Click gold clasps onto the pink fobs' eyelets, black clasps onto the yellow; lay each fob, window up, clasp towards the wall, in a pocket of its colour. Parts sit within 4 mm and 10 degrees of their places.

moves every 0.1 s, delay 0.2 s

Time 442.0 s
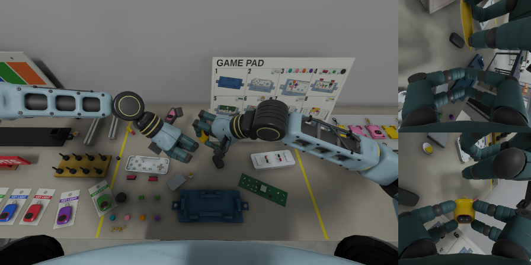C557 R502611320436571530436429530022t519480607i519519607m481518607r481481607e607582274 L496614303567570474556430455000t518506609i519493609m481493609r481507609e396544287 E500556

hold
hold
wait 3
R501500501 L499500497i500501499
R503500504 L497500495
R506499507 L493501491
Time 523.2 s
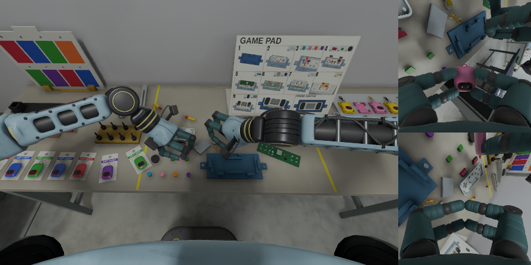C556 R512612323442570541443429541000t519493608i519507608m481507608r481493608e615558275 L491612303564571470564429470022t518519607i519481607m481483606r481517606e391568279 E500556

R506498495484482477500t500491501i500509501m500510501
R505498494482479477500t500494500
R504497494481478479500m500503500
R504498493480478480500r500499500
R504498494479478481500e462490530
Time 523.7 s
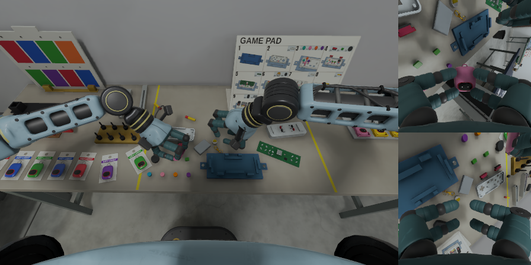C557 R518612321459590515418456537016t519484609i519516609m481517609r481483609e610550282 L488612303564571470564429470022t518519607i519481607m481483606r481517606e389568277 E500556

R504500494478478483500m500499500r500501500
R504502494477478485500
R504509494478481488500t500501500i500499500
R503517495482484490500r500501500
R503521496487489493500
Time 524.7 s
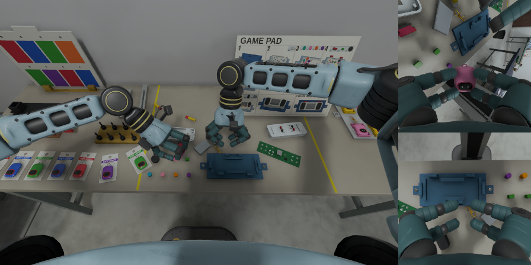C557 R522620316500590457400500501016t519484609i519516609m481517609r481483609e585552299 L488612303564571470564429470022t518519607i519481607m481483606r481517606e390568277 E500556

hold
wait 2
R499499499499499501500
R498499498498499502500
R495500497494499506500
R493500495491499509500
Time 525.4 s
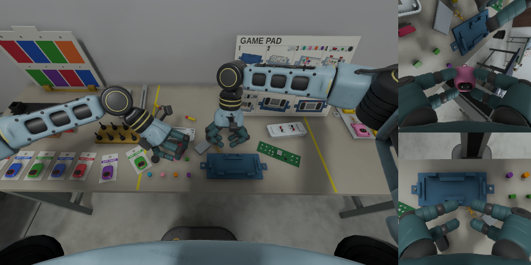C557 R521621316499590457400499501016t519484609i519516609m481517609r481483609e584552299 L488612303564571470564429470022t518519607i519481607m481483606r481517606e390568277 E500556

R490500494489499512500
R489502493488498513500
R489507494488498512500e492516501
R492514495490499510500e493516500
R495522496494500507500e492515501
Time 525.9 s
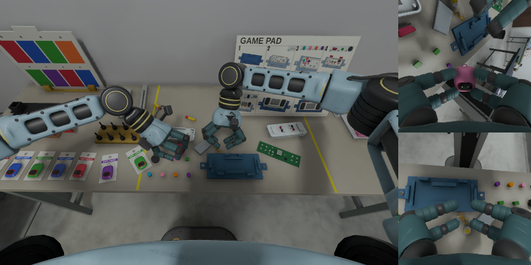C557 R518621314488583445401485500016t519484609i519516609m481517609r481483609e584557299 L488612303564571470564429470022t518519607i519481607m481483606r481517606e389568277 E500556

R497528497497500504500e492517500
R499528498
R500524499
R500515499
R501508499
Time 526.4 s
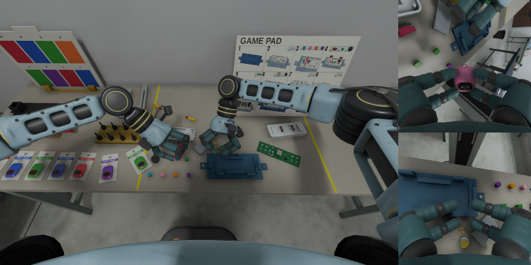C557 R515632313482576438403478501016t519484609i519516609m481517609r481483609e580565299 L488612303564571470564429470022t518519607i519481607m481483606r481517606e390568277 E500556

R502502500501501500500
R505501502501502501500
R511501507501506501500
R516500511502509501500r500498501
R520500516503514501500
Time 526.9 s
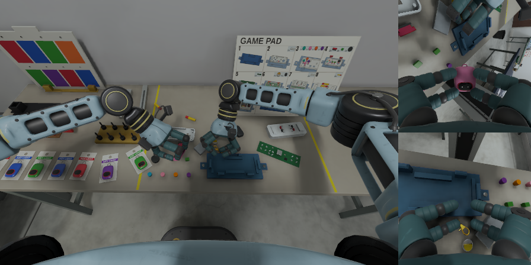C557 R516634314481577439403477502016t519484609i519516609m481517609r481485608e580566299 L488612303564571470564429470022t518519607i519481607m481483606r481517606e390568277 E500556

R522501521505517500500
R519502522506518500500t500498501
R515501519506518499500
R510500514505514499500
R506500509503509499500e507495497
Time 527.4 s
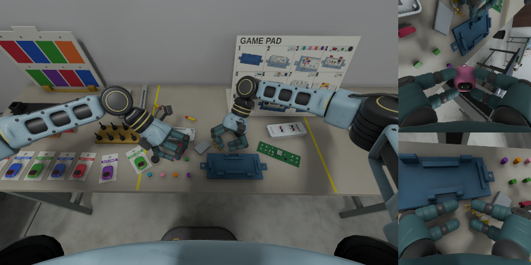C557 R523634321468580449405476521016t519484609i519516609m481517609r481484608e589565296 L488612303564571470564429470022t518519607i519481607m481483606r481517606e389568277 E500556

R503497504502504500500
R501492501r500499501
R500481499r500500501
R500471499502497501500
R500465499507489504500
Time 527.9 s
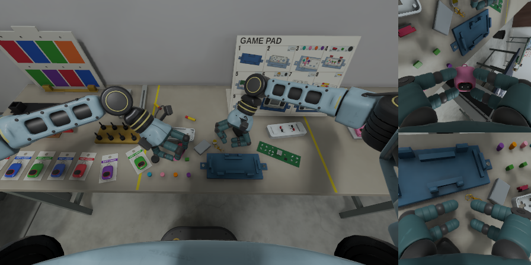C557 R525633325464582456408476530017t519483609i519516609m481517609r481483609e593563294 L488612303564571470564429470022t518519607i519481607m481483606r481517606e389568277 E500556

R500467499512479508500
R501476498518468512500r500500499e506488498
R501486498522458515500
R501493499525452516500
R501497499526449515500
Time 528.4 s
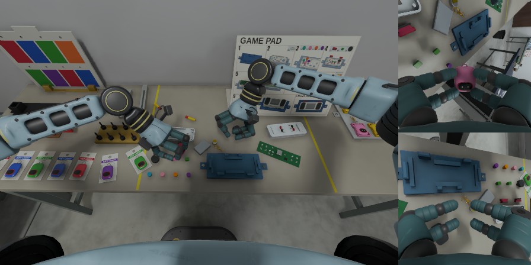C557 R526621325467585460407464500017t519483609i519516609m481517609r481483609e596558293 L488612303564571470564429470022t518519607i519481607m481483606r481517606e389568277 E500556

R501499499525448514500e503499498
R501499498524447513500
R501499498523446511500
R501499498523446510500
R501499499522445509500e500498500
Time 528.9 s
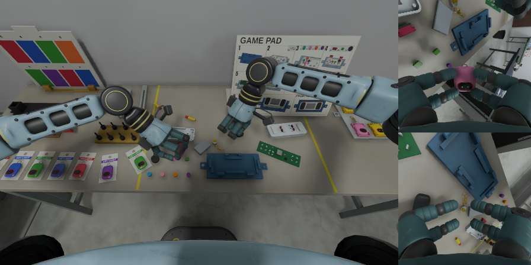C557 R526620325474592471446461426017t519483609i519516609m481517609r481483609e598557292 L488612303564571470564429470022t518519607i519481607m481483606r481517606e389568277 E500556

R501500499521444508500
R501501499520444506500
R501504499518446504500
R501511499515453503500e497501502
R500518499512462502500
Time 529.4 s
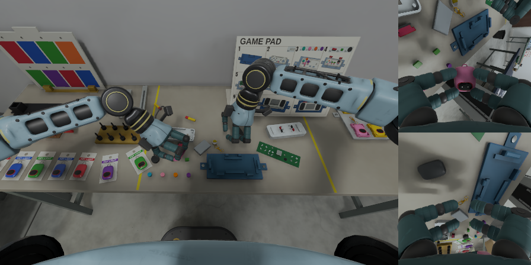C557 R527621325482597483524487404017t519483609i519516609m481517609r481483609e599557291 L488613303564571470564429470022t518519607i519481607m481483606r481517606e389568277 E500556

R500520498507475501500
R500517498504487500500
R501511499
hold
hold
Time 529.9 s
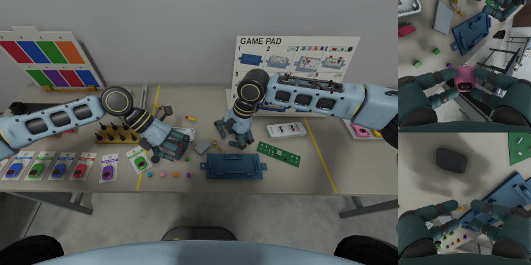C557 R527628325487598489564500423017t519483609i519516609m481517609r481483609e598559292 L488613303564571470564429470022t518519607i519481607m481483606r481517606e389568277 E500556

R500500499
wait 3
R500499499499502500500
R500499498498505499500
R500499497496511497500
R500500496493518495500
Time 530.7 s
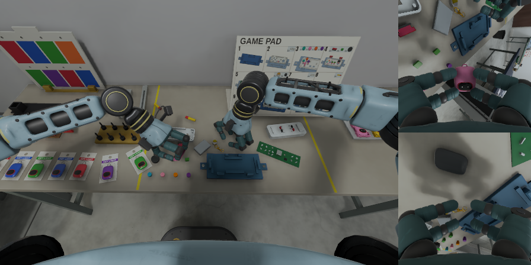C557 R527628325487598489563500423017t519483609i519516609m481517609r481483609e598559292 L488613303564571470564429470022t518519607i519481607m481483606r481517606e389568277 E500556

R499500496491524493500
R499500495490528492500
R499499495490529491500
R499499494490529490500
R500500494490529489500e487498508
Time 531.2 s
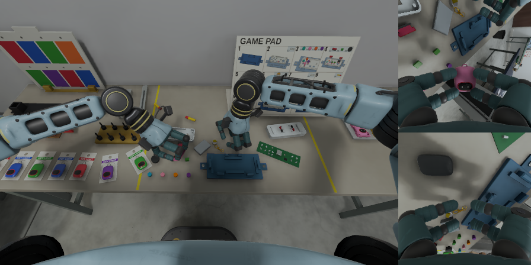C557 R527629324491598481536485408017t519483609i519516609m481517609r481483609e595560294 L488613303564571470564429470022t518519607i519481607m481483606r481517606e390568277 E500556

R500500494490529488500
R500500495491530487500
R499500494491529486500
R499499494491529486500
R499500494492528486500
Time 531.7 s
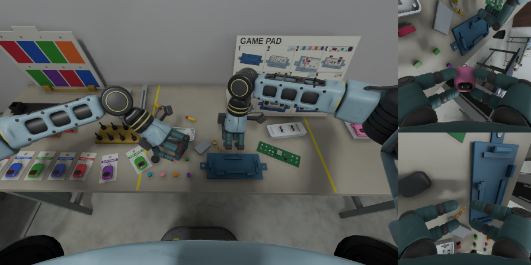C557 R527628322496596471495471405017t519483609i519516609m481517609r481483609e591559296 L488612303564571470564429470022t518519607i519481607m481483606r481517606e390568277 E500556

R500500494492528485500
R500500494492528484500e487499506
R500500495493528483500e486498506
R499500495493527483500e487498505
R499499495494527482500
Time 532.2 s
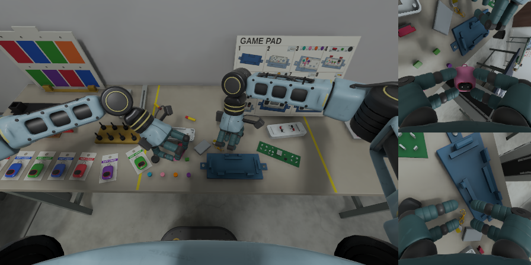C557 R526628319501591460449466421017t519483609i519516609m481517609r481483609e586560298 L488612303564571470564429470022t518519607i519481607m481483606r481517606e390568277 E500556

R500500494494527481500
R500499494494526481500
R500500494494525481500
R500501495495521484500
R500504496497516487500
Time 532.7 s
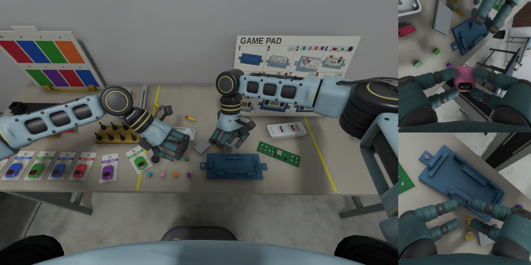C557 R526628317507586449415478452017t519483609i519516609m481517609r481483609e581559300 L488612303564571470564429470022t518519607i519481607m481483606r481517606e390568277 E500556

R500509497498510491500
R500515498
R500517499
R501516499
R501511499
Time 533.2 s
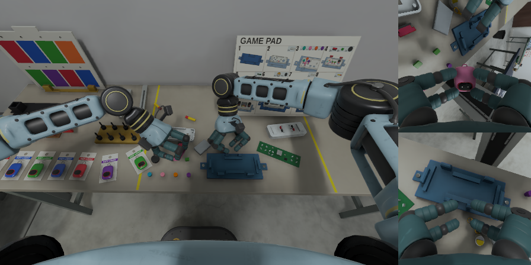C557 R526631316510582443404493473017t519483609i519516609m481517609r481483609e577562301 L488612303564571470564429470022t518519607i519481607m481483606r481517606e390568277 E500556

hold
R503503500r500500501
R506502502501501500500e502497500
R513502505501503500500
R520502509502505500500
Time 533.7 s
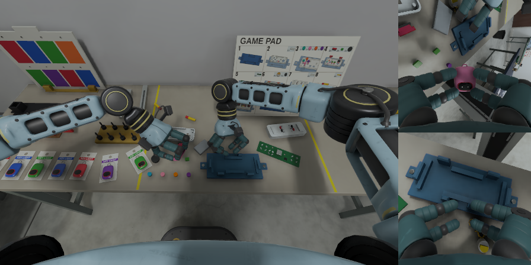C556 R527635316510582443404493473017t519483609i519517609m481517609r481484608e576564301 L488612303564571470564429470022t518519607i519481607m481483606r481517606e390568278 E500556

R523503515503510499500
R523504520505514498500i500493498
R520505522506515498500i500486495
R516507524506514497500i500480492
R501503505499500500500t500497500i500478488m500503500r500497500
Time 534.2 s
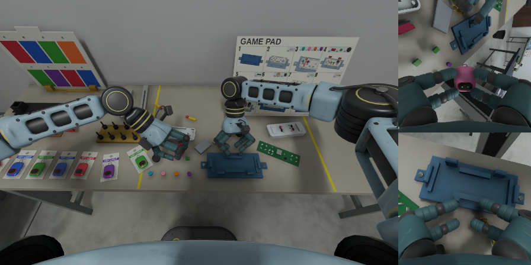C556 R532634319505583444402493481032t519483609i519531615m481517609r481484609e582563302 L489612304564571470564429469022t518519607i519481607m481483606r481517606e390568280 E500556

R500504506498498500500i500475485
Ri500473482r500497500
Ri500494495
Ri500505503
Rt500503500i500505506m500498500r500501501
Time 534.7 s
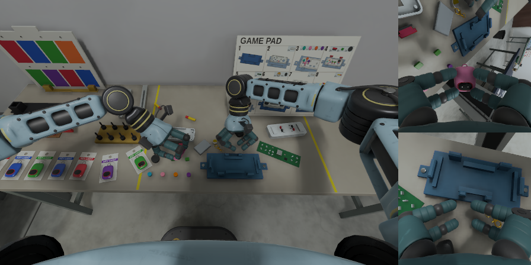C557 R533635319503583445402493484017t519480609i519513605m481519609r481482608e583562298 L488613303564570469564429470022t518519607i519481607m481483606r481517606e390568276 E500556

R501498498t500502499i500502503m500498499r500502499
R501497500t500501500i500501502m500499500r500501500
R501490500t500501499i500499500m500498499r500502499
R500481499t500503499i500496499m500496498r500504498
R500473498501502499500t500501499i500498499m500498499r500502499
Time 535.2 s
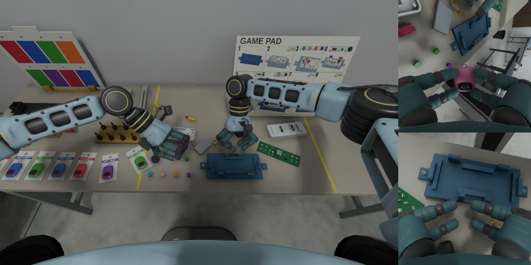C557 R533634319503584445401493485017t519482609i519516608m481518609r481482609e584562299 L488612303564571470564429470022t518519607i519481607m481483606r481517606e390568277 E500556

R499469498502504498500t500495502i500505502m500504502r500496502e506482500
R497471499505509495500t500490504i500513504m500510504r500489504
R495475499510516491500t500489503i500513504m500511504r500488504
R492483499514523488500t500493502
R491490499516529487500i500505501
